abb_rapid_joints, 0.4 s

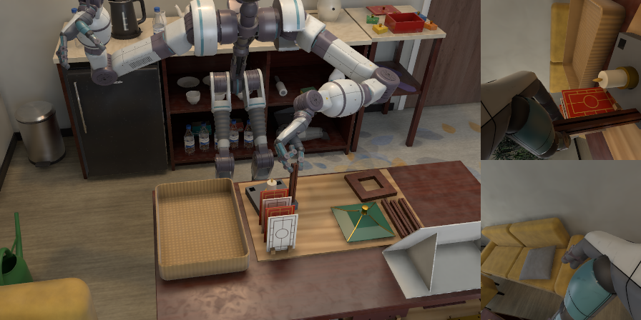R joints 9 59 85 129 71 -108 100, 394 -653 1257, 75 33 -58, 18 -94 -29, 119, tips 21 -14 152, 30 130 154, 6 130 155. L joints 93 44 -68 116 30 -47 -18, 811 46 983, 82 12 -55, -18 98 -6, 4, tips 21 -42 153, 23 -77 155, 9 -56 79. Torso joints 403. Base. Camera 2075 -375 2015, -78 14 -61, 17 99 1
T_ROB_R: MoveAbsJ [8.5,59.2,85.2,128.8,71.4,-108.3,99.7], vmax, fine, tool0;
T_ROB_R: g_MoveTo 119.0;
T_ROB_R: Set_thumb [21.3,-13.6,151.9];
T_ROB_R: Set_index [29.9,129.6,153.6];
T_ROB_R: Set_middle [5.7,130.3,154.5];
T_ROB_L: MoveAbsJ [92.6,44.2,-67.9,115.6,30.3,-47.3,-18.0], vmax, fine, tool0;
T_ROB_L: g_MoveTo 4.3;
T_ROB_L: Set_thumb [21.4,-41.7,153.4];
T_ROB_L: Set_index [23.5,-76.8,154.8];
T_ROB_L: Set_middle [8.9,-56.1,78.9];
Set_torso [402.8];
Set_base [0.0,0.0,0.0];

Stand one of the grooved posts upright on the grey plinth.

T_ROB_R: Set_thumb [21.2,-13.5,151.9];
T_ROB_L: MoveAbsJ [91.9,44.2,-67.9,115.4,29.5,-46.8,-17.8], vmax, fine, tool0;
T_ROB_L: g_MoveTo 0.0;
T_ROB_L: Set_thumb [22.0,-44.8,152.3];
T_ROB_L: Set_index [24.0,-73.4,153.9];
T_ROB_L: Set_middle [8.9,-56.1,78.6];
